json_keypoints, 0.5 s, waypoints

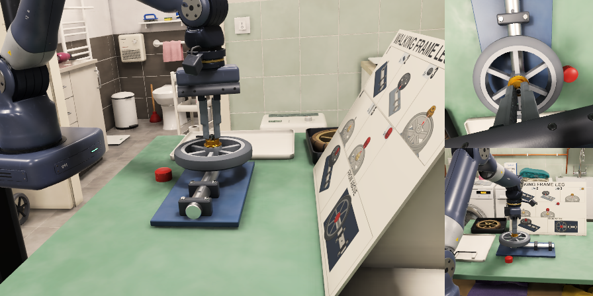R 580 -89 952, -1 0 -100, -93 -37 1, 9. Base. Camera 869 -825 1170, -33 89 -30, 94 32 -7
{"arm": {"points": [581.4, -89.6, 1072.4, 593.1, -83.9, 952.2, 566.3, -94.6, 952.6]}, "base": [0.0, 0.0, 0.000]}

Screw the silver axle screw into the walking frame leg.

{"arm": {"points": [581.4, -89.9, 1071.6, 587.1, -95.1, 951.4, 571.7, -82.4, 951.8]}}
